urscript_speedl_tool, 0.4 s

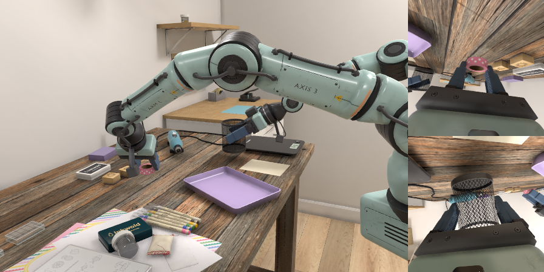R 85 298 1062, -84 51 19, -21 2 -98, 82. L -171 323 868, 9 74 67, -99 0 13, 44. Camera 387, -1 27 96, 100 3 0

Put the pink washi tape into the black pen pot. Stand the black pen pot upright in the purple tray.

speedl(in_tool([-0.037, 0.076, -0.035, -0.05, 0.33, -0.50]), a=5) # right
rq_move(60) # right
speedl(in_tool([-0.090, -0.116, -0.082, 0.26, -0.47, 0.11]), a=5) # left
rq_move(163) # left
